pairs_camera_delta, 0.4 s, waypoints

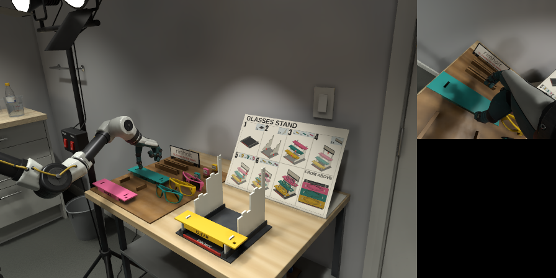R -254 98 1326, 8 93 36, 66 -32 68, 70, tips 15 4 124, 24 89 126, 6 89 125, -10 40 66, -21 39 60. Base. Camera 582, -5 -95 -31

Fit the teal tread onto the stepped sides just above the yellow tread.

position x=+3 y=+46 z=+17 grip=-10 thumb thumb_x=+0 thumb_y=+5 thumb_z=+0 index index_x=+0 index_y=-5 index_z=+0 middle middle_x=+0 middle_y=-5 middle_z=+0 ring ring_x=+0 ring_y=+0 ring_z=+0 little little_x=+0 little_y=+0 little_z=+0 | base forward=+0 left=+0 turn_left=+0.0
